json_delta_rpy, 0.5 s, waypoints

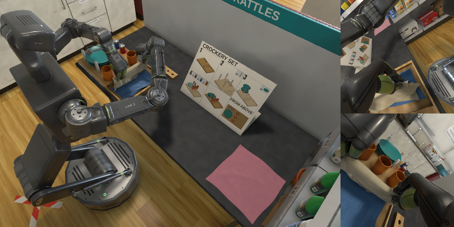R 516 76 905, 9 14 -99, -15 98 12, 0, tips 14 35 125, 25 50 126, 6 49 126, -10 43 56, -22 41 51. L 334 42 914, -9 6 -99, -17 98 8, 0, tips 14 -38 126, 25 -48 125, 7 -51 126, -10 -43 56, -22 -42 51. Base. Camera 18 -760 1753, 37 44 -82, 76 -65 0

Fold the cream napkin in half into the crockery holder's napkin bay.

{"right": {"position": {"x": 0.0, "y": -0.4, "z": -0.5}, "rotation": {"roll": -0.3, "pitch": -0.2, "yaw": -2.3}, "thumb": {"thumb_x": 1.5, "thumb_y": 14.4, "thumb_z": -4.6}, "index": {"index_x": -2.6, "index_y": -7.5, "index_z": -3.0}, "middle": {"middle_x": -0.4, "middle_y": -6.9, "middle_z": -3.5}, "ring": {"ring_x": -0.2, "ring_y": 0.3, "ring_z": -0.1}, "little": {"little_x": 0.4, "little_y": 0.0, "little_z": -0.1}}, "left": {"position": {"x": -1.2, "y": 7.2, "z": 1.1}, "rotation": {"roll": -1.0, "pitch": -0.3, "yaw": -2.3}, "thumb": {"thumb_x": 2.3, "thumb_y": -15.4, "thumb_z": -4.8}, "index": {"index_x": -2.7, "index_y": 6.8, "index_z": -2.6}, "middle": {"middle_x": -0.8, "middle_y": 6.3, "middle_z": -3.2}, "ring": {"ring_x": -0.1, "ring_y": -0.2, "ring_z": -0.2}, "little": {"little_x": 0.3, "little_y": 0.0, "little_z": 0.0}}, "base": {"forward": 0.0, "left": -0.2, "turn_left": 0.0}}
